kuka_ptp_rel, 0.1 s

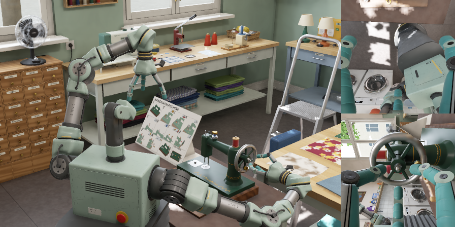R joints 33 55 -9 64 -68 90 -76, 566 -418 215, 53 85 0, -42 27 -87, 46, tips 0 -31 146, 27 16 147, -27 16 146. L joints 152 7 -107 63 -88 144 -89, 373 26 552, 0 0 -100, 0 -100 0, 142, tips 0 82 147, 71 -41 147, -71 -41 147. Torso joints 305. Base. Camera -1245 -659 1150, 88 31 -36, 34 -94 0

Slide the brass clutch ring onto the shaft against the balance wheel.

R: GRIP(64.4)
R: SET_thumb({thumb_x 0.0, thumb_y -13.0, thumb_z 4.0})
R: SET_index({index_x 10.0, index_y 6.0, index_z 3.0})
R: SET_middle({middle_x -11.0, middle_y 6.0, middle_z 3.0})
